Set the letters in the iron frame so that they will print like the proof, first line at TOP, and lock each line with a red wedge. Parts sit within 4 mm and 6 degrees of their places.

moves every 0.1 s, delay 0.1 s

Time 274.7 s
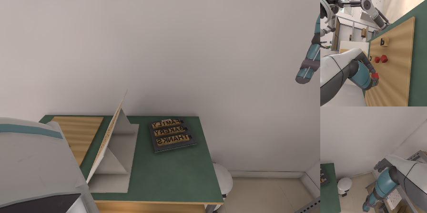C537 R585534326500600500574500568119t521486652i530630654m506630655e638525232 L344655365537578550419502558006t521461653i524424655m509446582e342548275

L508492510475500517500t502490498i502510497m500499498e514459550
L507496510474500518500i501509497m500499499
L507497510474500518500i501511497m500499499
L507497510474499518500t501489497
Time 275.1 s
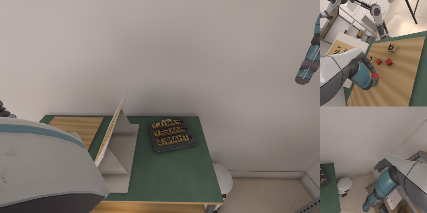C537 R585534326500600500574500568119t521486652i530630654m506630655e638525231 L346653367517597520418502557007t521462653i524424654m509445579e347532293

L508499510474500518500i502510497
L508502510474500518500e529504556
L508504511474500518500t502491497e530514554
L507506511474500518500t502491498i501509498e531522551
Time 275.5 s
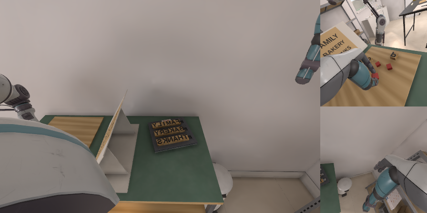C537 R585534326500600500574500567119t521486652i530630654m506630655e638525231 L347652369492598484417503556007t521461653i524424655m509444579e357527317

L507507510474500518500
L506508508474500518500t501489497i501511497
L506507507477500517500
L505506506481500514500t501491498i501509497
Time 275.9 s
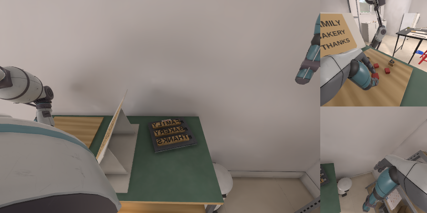C537 R585534326500600500574500568119t521486652i530630654m506630655e638525231 L349654371470582451416502555007t521461653i524424655m509444578e370539337

L502510504488500509500t501492498
L500519501494500504500i501508498
L500523500t502492498
L500521500t502491498i501509498
